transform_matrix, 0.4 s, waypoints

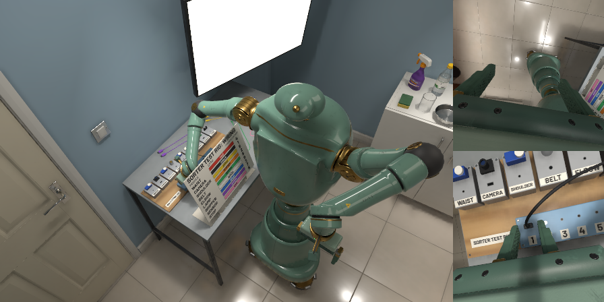R 289 -525 74, 4 -48 -87, -100 -7 0, 32. L 378 287 500, 0 0 -100, 0 -100 0, 110. Base. Camera 808 405 1487, -44 -47 -77, -64 76 -10
right matrix: 0.061 -0.998 0.035 0.289 -0.872 -0.070 -0.484 -0.525 0.485 -0.001 -0.875 0.074; gripper: 0.032
left matrix: 1.000 0.000 -0.003 0.378 0.000 -1.000 0.001 0.287 -0.003 -0.001 -1.000 0.500; gripper: 0.110
base: 0.000 0.000 0.000

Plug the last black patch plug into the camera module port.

right matrix: 0.079 -0.996 0.039 0.302 -0.903 -0.088 -0.420 -0.541 0.422 -0.002 -0.907 0.154; gripper: 0.110
left matrix: 1.000 0.000 -0.003 0.378 0.000 -1.000 0.000 0.288 -0.003 0.000 -1.000 0.500
